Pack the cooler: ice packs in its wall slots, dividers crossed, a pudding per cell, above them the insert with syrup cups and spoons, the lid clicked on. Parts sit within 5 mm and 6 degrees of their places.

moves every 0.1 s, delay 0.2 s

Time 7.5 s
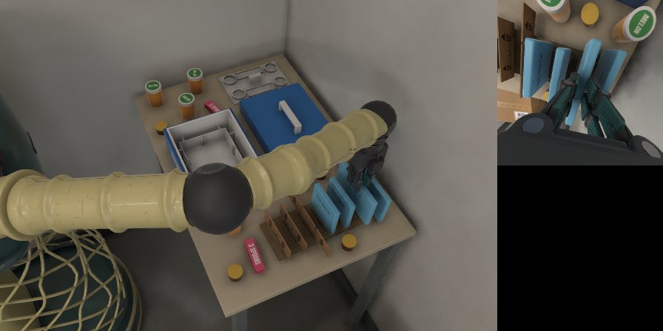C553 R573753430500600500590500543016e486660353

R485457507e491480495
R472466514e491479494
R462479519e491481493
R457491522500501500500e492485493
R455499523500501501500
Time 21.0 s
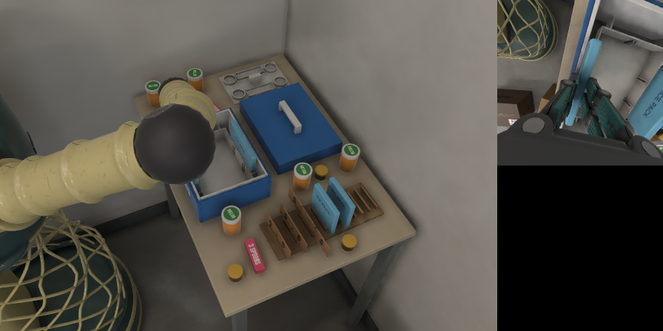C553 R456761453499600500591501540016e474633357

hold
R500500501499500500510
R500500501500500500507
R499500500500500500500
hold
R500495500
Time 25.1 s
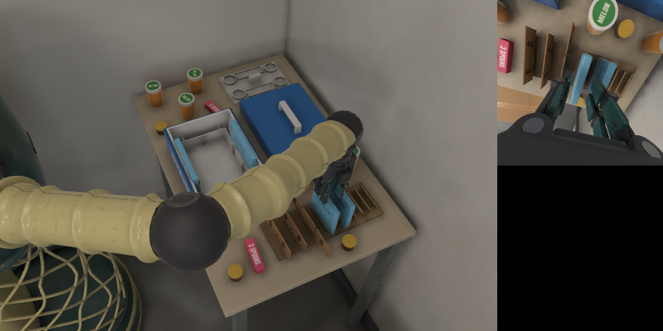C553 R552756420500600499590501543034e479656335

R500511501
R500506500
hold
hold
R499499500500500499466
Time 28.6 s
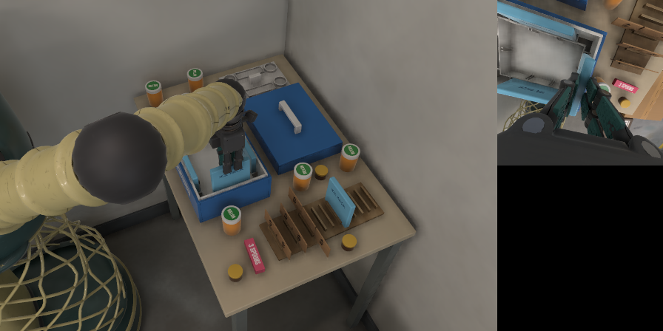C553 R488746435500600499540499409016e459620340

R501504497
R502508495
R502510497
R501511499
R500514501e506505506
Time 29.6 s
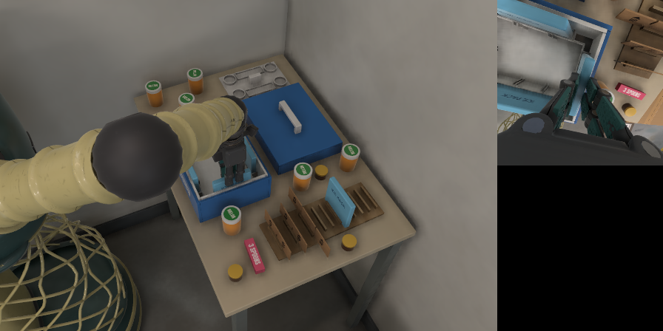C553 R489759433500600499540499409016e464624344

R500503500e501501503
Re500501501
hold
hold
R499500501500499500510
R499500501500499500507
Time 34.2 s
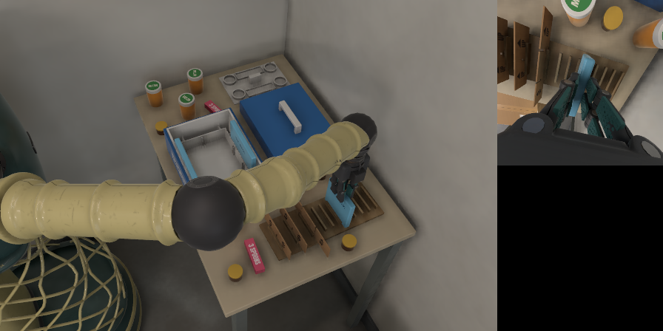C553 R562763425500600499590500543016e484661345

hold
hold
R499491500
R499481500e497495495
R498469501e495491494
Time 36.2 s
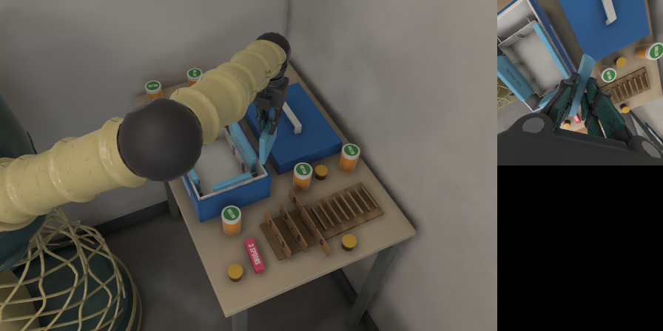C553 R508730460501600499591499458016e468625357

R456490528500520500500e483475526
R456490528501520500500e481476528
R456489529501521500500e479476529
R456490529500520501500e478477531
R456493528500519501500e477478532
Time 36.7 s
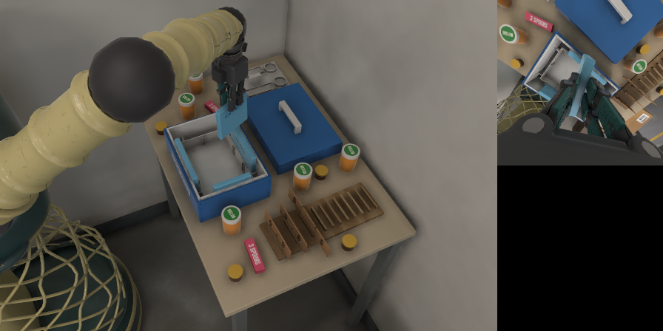C553 R484725476501600499568499426016e458611373

R459499526500519500500e478481532
R468514521501515500500
R478531515501510501500
R489543508500505501500
R497545502500502500500e510513524
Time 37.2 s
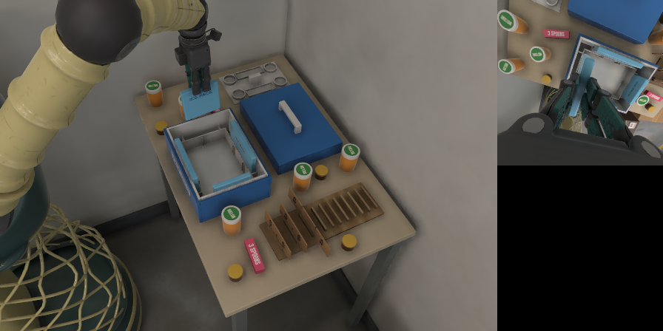C553 R465730488500600499542499409016e448603391

R500534500
R501522499
R500511499
R499503500
hold
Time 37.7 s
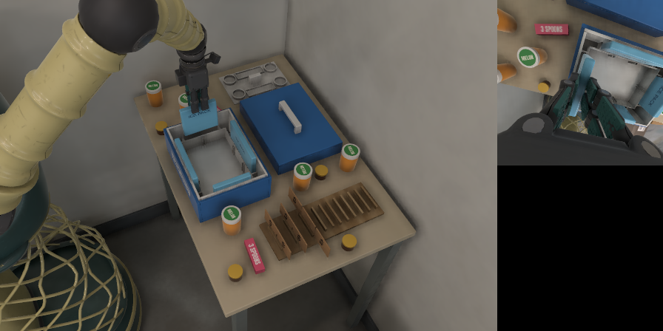C553 R464746489500600499540499409016e452608400

hold
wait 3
R501500500
hold
hold
hold
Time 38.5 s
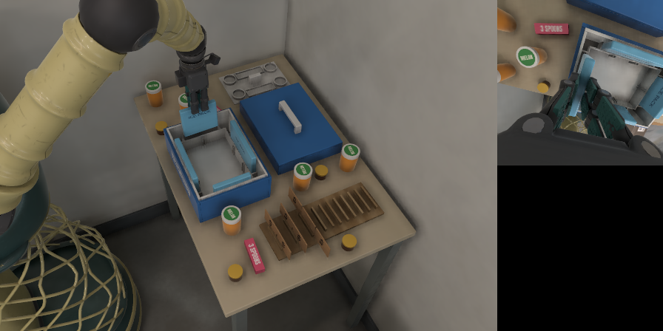C553 R464747489500600499541499409016e452608400

R498503502501500501500
R498508504502500501500
R500511503
R500511501501500500500
R499514500
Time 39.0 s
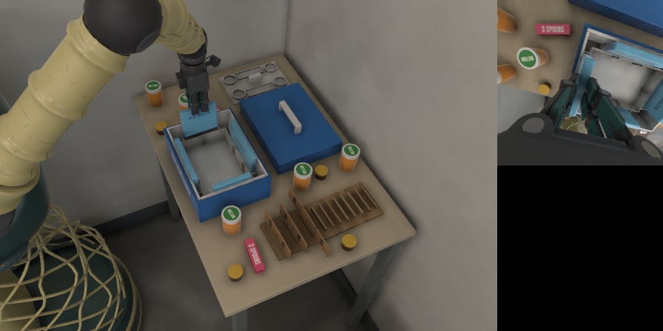C553 R464750490499600501541501409016e453610402

R499517500e506509508
R500518501
R500517501
R499513500
R499508500
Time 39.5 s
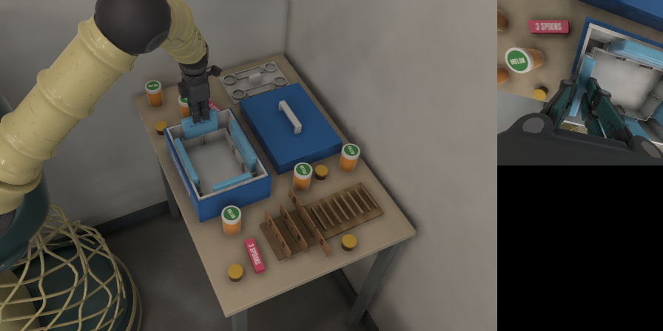C553 R464760490499600501540502409016e456614407

hold
R500501500
hold
hold
R499502500500500500510
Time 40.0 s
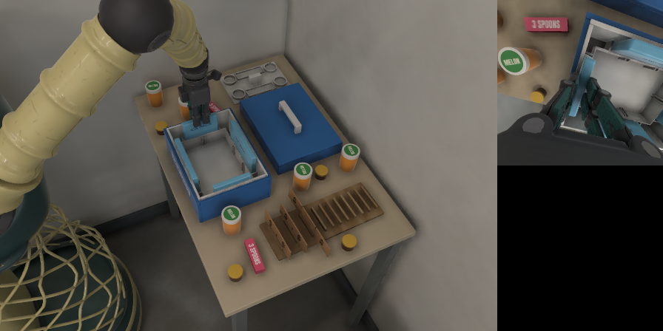C553 R464761490499600501540502409016e456615408

R499502500500500500507
hold
R500500500
R500495500
R500487500
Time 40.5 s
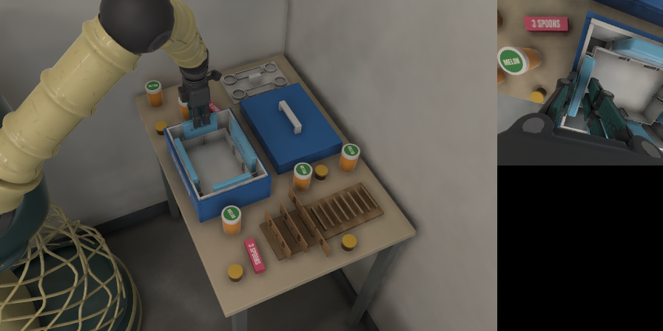C553 R464761490499600501540502409023e456615408

R502477498500499500500e498492483
R505471495500497500500e499491475
R511476489500493500504e503495471
R520488481500488500500e511504468
R528498474500484500500e518511463
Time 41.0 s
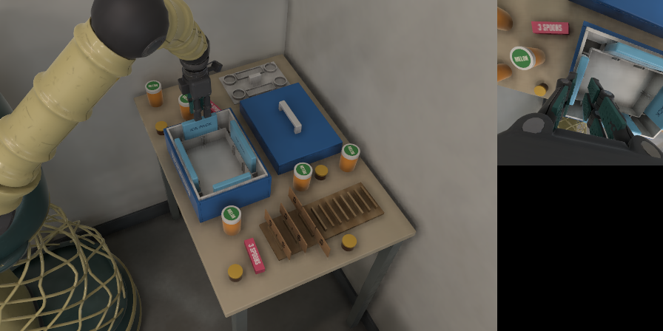C553 R467750486499600502548502412027e456611398

R534503468500481499500e521516459
R536505465500479499500e520518458
R536505465499478499500e518519458
R536505465499478499500e516520459
R536505465499479499500e513520460
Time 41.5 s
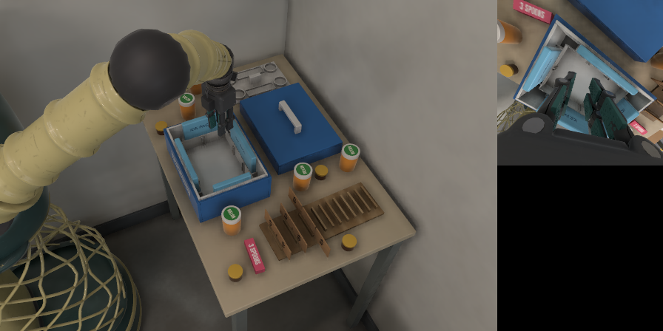C553 R484751470499600502575502434027e466620375

R536504465499479499500e511521461
R536505465499479500500
R536505466499479500500
R536504466500479499500e506521465
R536504466500478499500e505522465
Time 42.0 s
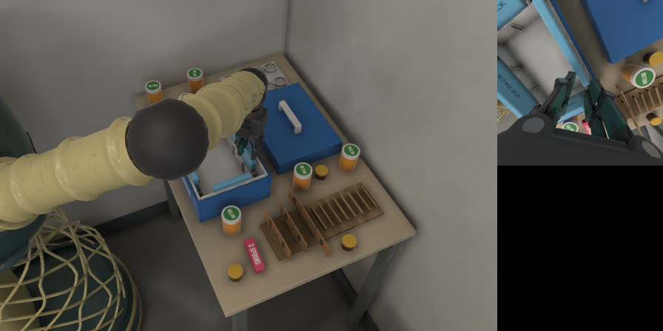C553 R505754450499600501595502470027e472632353

R536505465499478499500e504521469
R536505465499479499500e503520472
R536504466499479499500e502519474
R535504466499479499500e501519477
R535504467500479499500e501519479
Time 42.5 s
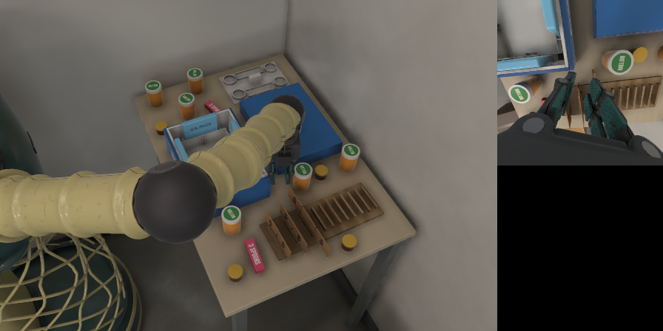C553 R525757430499600501599501511027e474644335

R532509470500481499500e502518483
R526517475499485499500e504517490
R517521484499490499500
R508519493500495499500
R501513498500498499500
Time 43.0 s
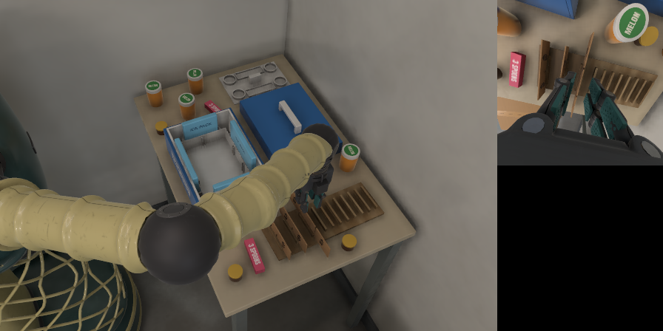C553 R541764415499600500591500541027e476655328

R499505500
hold
hold
hold
hold
R499499501
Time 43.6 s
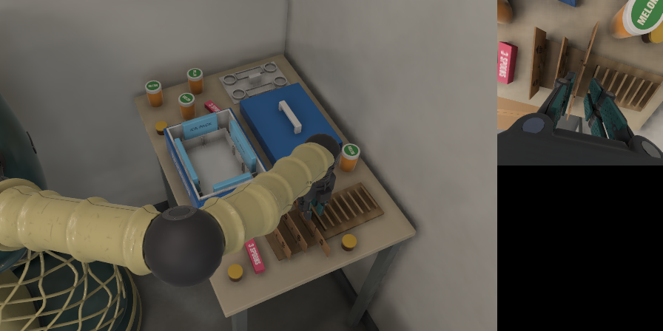C553 R541767415500600500590500543027e476656328

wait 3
R499508501
R498517501499500501500
R499522500
R500522500e505511503
R499519500
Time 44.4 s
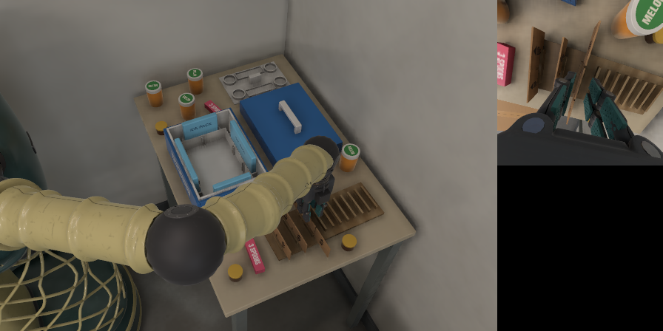C553 R541772415499600500590501543027e478658330

R499515500
R500507501
hold
hold
R499500500500500500473
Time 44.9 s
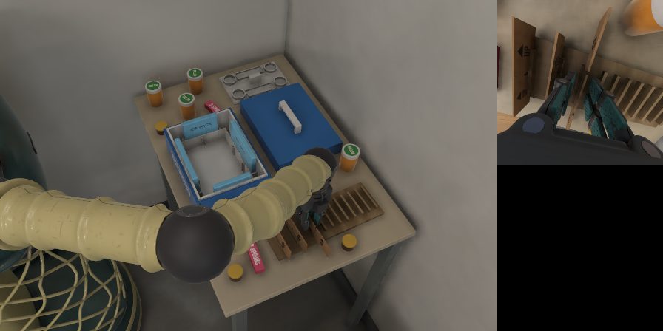C553 R541780415499600500590501543027e480661332

hold
hold
hold
hold
hold
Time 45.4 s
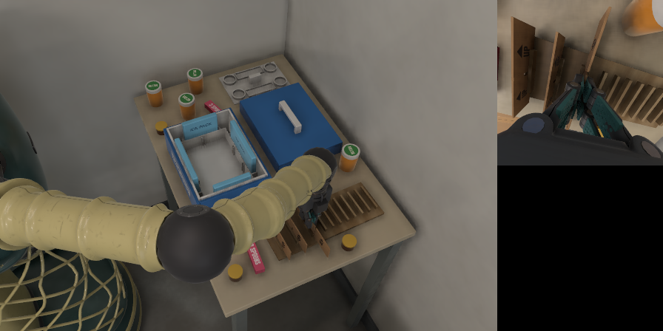C553 R540781415499600500590501543002e480661332

R500491500
R500482500
R499472501
R498464502e492488491
R495458504500500500500e491485492
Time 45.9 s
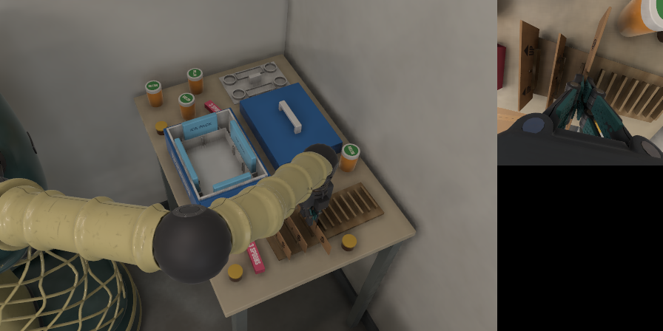C553 R541773415499600500590501543002e478658330

R489456507e490482494
R478463516e491481498
R469472523e493482504
R464482527e495483509
R461488529500501501500e497485511
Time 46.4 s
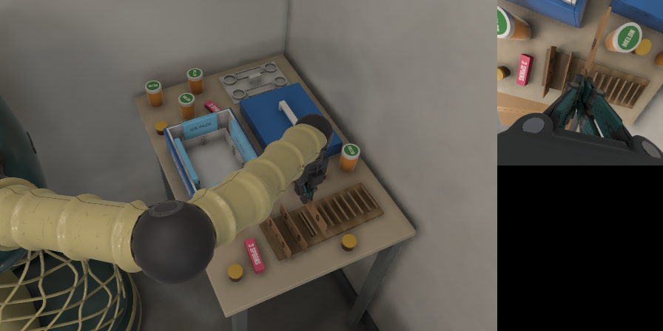C553 R532753421500600500590500543002e473648328

R460490529e498485513
R459490529e498485514
R459490530e498485516
R460490530e498485518
R460490529500501500500e497485519
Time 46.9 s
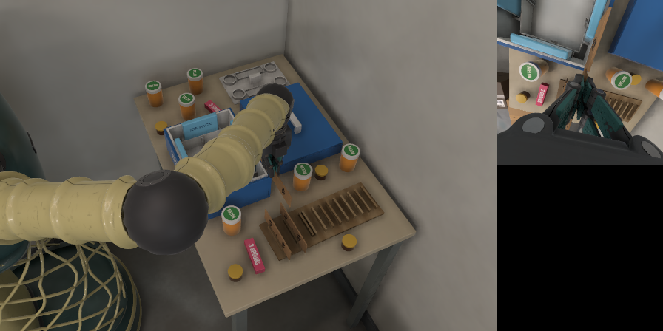C553 R510747437500600500591500542002e471639335

R460490529e497485520
R460490529
R460490529
R461496528e498488525
R465504526
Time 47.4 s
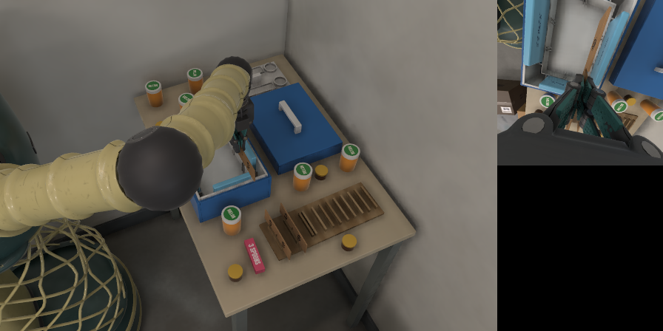C553 R488742453500600499591500541002e469629348

R475521518
R485536511501501501500
R493543505e514516519
R498543501e514519516
R500533499e510515512
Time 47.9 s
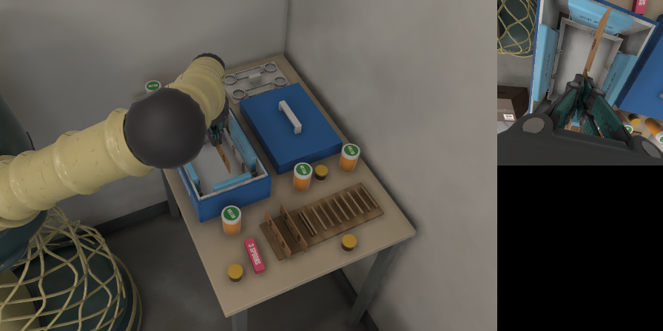C553 R476755462499600499591501540002e472630362

R500521500
R500509500
hold
hold
hold
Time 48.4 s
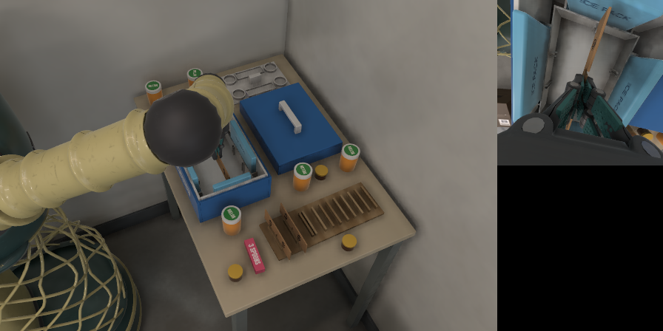C553 R476765462499600500591501540002e476635366

hold
R500503501501500501500
R500507501503500501500
R500508500503500501500
R500507499502500501500
R501505499
R501503499499500499500
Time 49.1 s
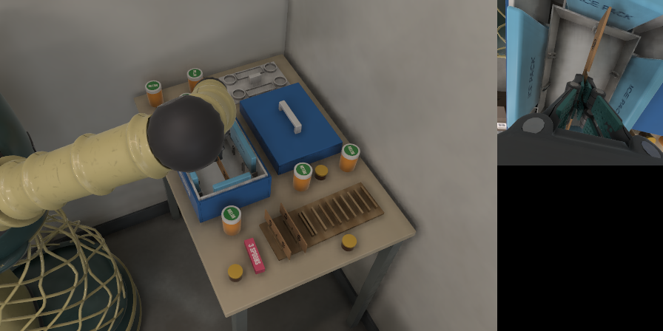C553 R476768462498600503591501540002e477637364

R500504500498500499500
R499505501497500498500
R499504501497500498500
R499502501
R499501501
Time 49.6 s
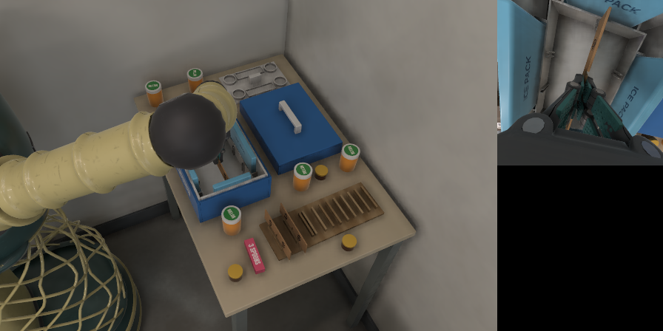C553 R476771462500600500591500540002e477636369

hold
hold
hold
R500505500e503506500
R500511500
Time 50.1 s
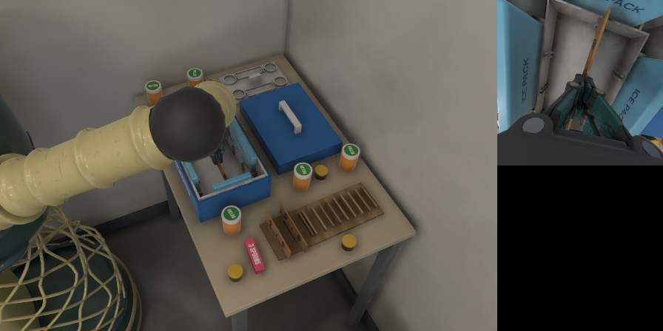C553 R476771462500600500591500540002e477636370

R500515500
R500514500
R499512500
R499510500
R500506501
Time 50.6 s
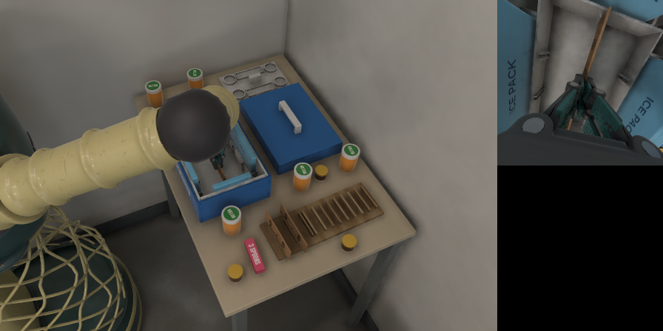C553 R476779462500600499592500540002e479640373

hold
hold
hold
R500501500500500500510
R500501500500500500508
hold
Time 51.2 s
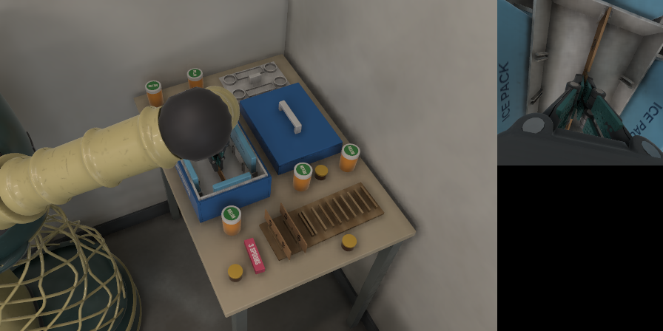C553 R476779462500600499591500540002e479641374

hold
R500494500
R500485500e498495491
R499472500e494490486
R499460500e489483482
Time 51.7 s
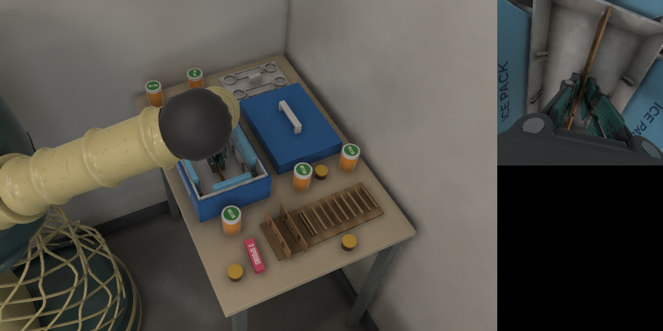C553 R476777462500600500591500540014e479640372

R500454500e487481480
R501455499e488483480
R505465493
R513478483
R521489473500499501513
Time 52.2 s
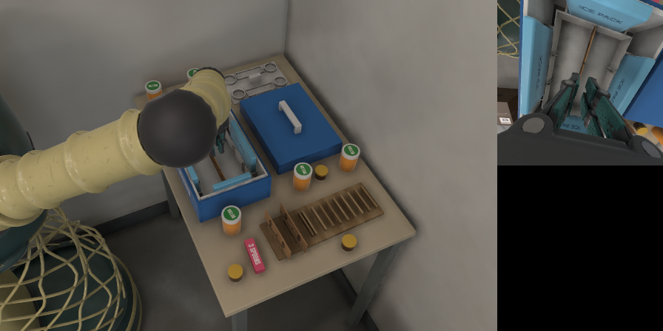C553 R477755461500600500591500540014e472631360

R527498465e499511461
R530502460e499514459
R531503459e497514460
R531503459499499499500e495514461
R531502459e494515463
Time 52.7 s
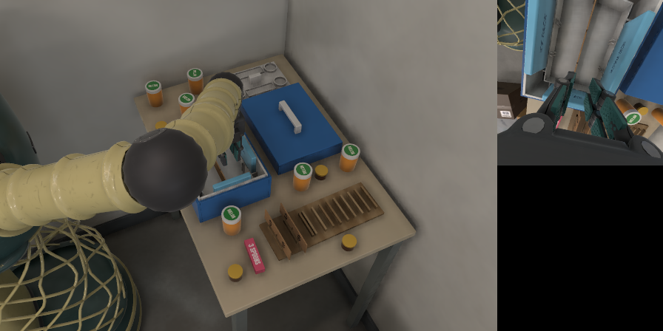C553 R490752444499600500591501541027e470636339

R532502459e493515464
R532503458e493515466
R532503459e492515468
R531504459e492515471
R527512464499499500500e496516478
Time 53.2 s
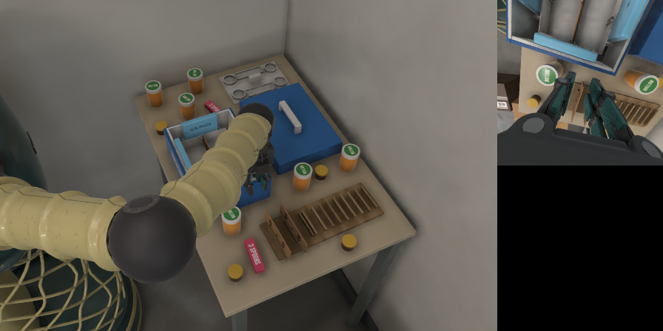C553 R507754420499600500591500542027e466645318

R522524472e501517487
R515529482
R507525491
R501514498
R499505500
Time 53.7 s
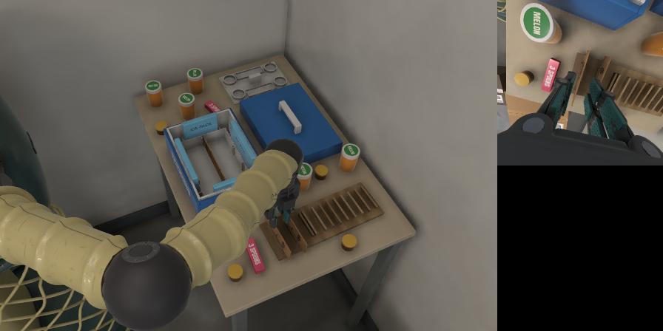C553 R519765405499600500590501543027e467653312

R499501501500500499500
hold
hold
R500507501
R499516501
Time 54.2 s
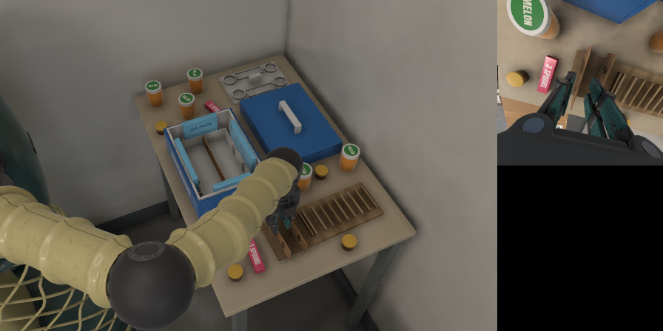C553 R519767404500600500590500543027e467653312

R499522500e506509503
R499523500
R500519500
R500515501
R499508501
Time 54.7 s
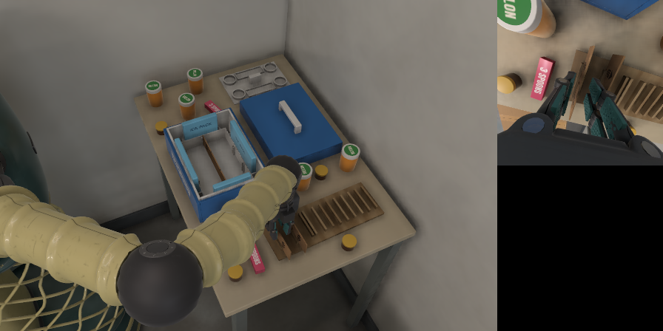C553 R519777404499600499590501543027e470657315

R499502500
hold
R500499501500500499473
R500499501
hold
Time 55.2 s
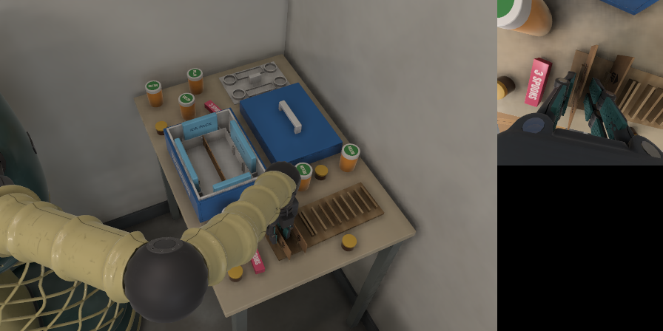C553 R519780405500600500590500543027e471657316

hold
hold
hold
R499491500
R499481500
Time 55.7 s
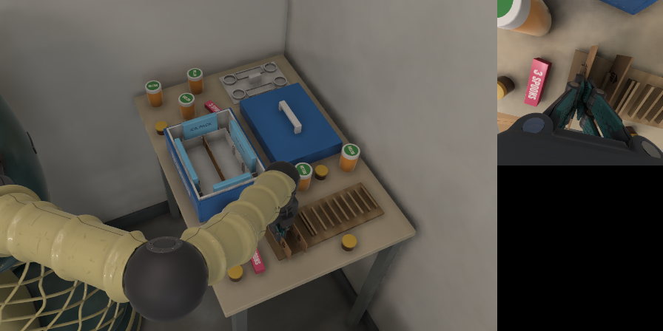C553 R519780405500600500590500543002e471657316

R499469501e491493489
R498460502500502501500
R493455508500508501500
R486455517500515500500e491477503
R478462528500525500500e494473513
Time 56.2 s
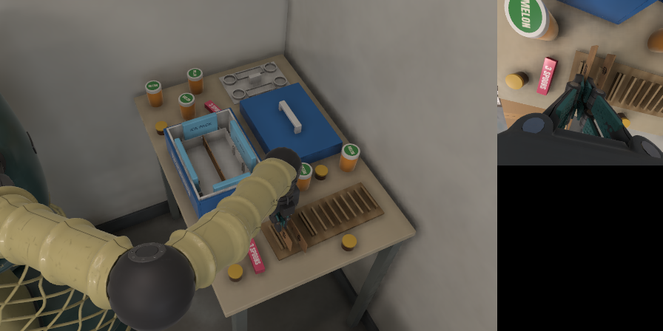C553 R517760407500600501594499535002e466651312

R472472535500532501500e498469526
R469479539500535501500e499468533
R468481541500537500500e498467535
R467482540501538500500e496467538
R467482540501537501500e493466539
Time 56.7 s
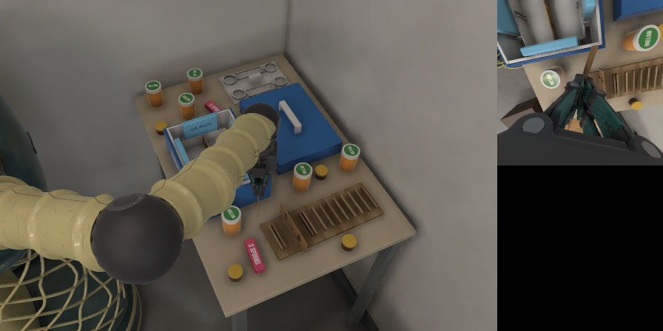C553 R503747425501600499598499479002e464634326

R468481540501537501500e490466541
R468483540501537500500e488466544
R469490539501536500500e488469546
R471500536501532501500e490475547
R480520525501522501500e499490542
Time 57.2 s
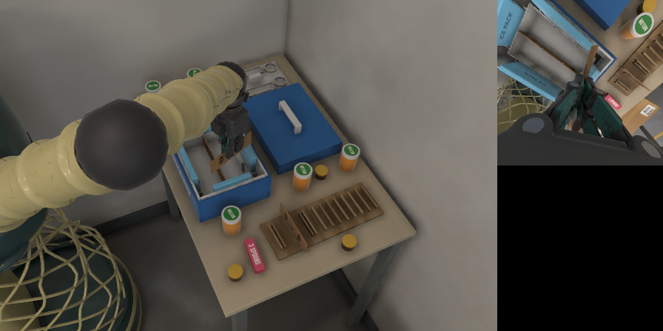C553 R486739446501600499560499420002e458615350

R490539513501512500500e509504535
R497549505501505500500e515513529
R500548501e516516526
R500537500e513514519
R500524499500500500500
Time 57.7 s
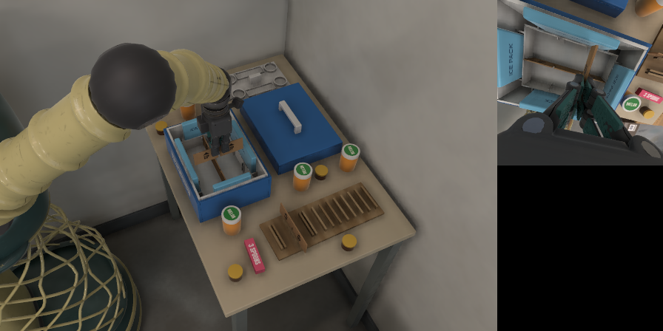C553 R480758454500600499541500409002e462616370

R499511499
R500503500
hold
hold
hold
hold
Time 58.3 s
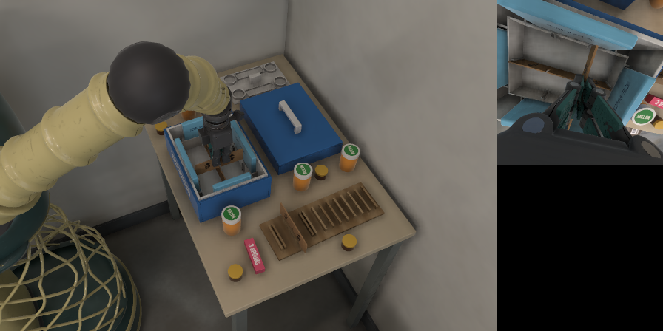C553 R480765454500600500541500409002e465618373

hold
R500500500
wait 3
R500504500502500497500
R499508499503500494500
R498508499502500495500
R498506500501500497500
R498505499
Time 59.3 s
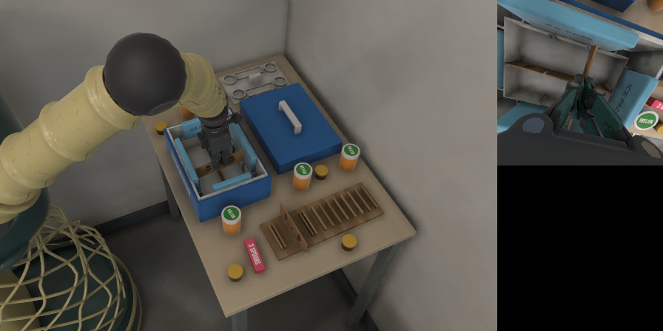C553 R480767453506600502541500409002e462616377

R499504499499500502500
R500504500498500504500
R501505501498500505500
R501505501499500504500
R501503501
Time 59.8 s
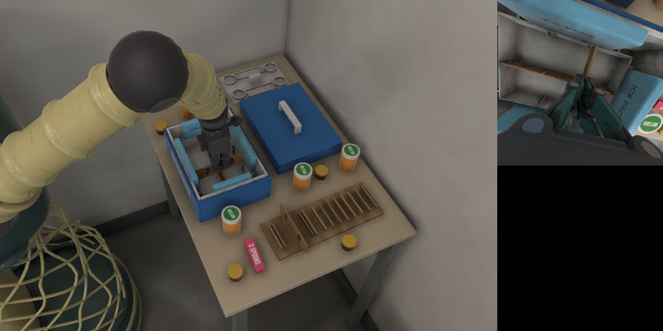C553 R480770453502600500541500409002e465619377

hold
hold
R500504501
R501508500e505506503
R501509500e505507503
